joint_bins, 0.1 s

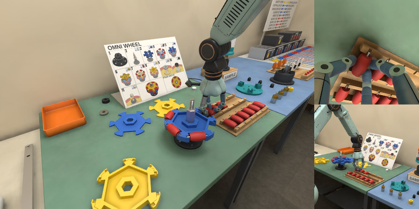R joints 17 24 111 -12 34 93, 403 -176 33, -3 -17 -99, -16 -97 17, 21, tips 0 -30 148, 11 7 147, -11 7 148. Torso joints 211. Base. Camera 183 350 376, 62 -60 -51, -71 -71 -2

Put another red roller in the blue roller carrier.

128 125 125 132 135 120 12 128 128 128 128 128 128 128 128 128 128 128 128 128
